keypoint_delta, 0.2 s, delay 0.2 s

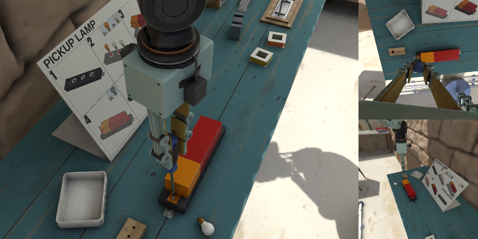R -14 591 452, 0 100 0, 63 0 78, 30. Camera 801, 0 75 67, 100 0 0

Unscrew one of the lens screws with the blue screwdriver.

R500500502513500534488500465
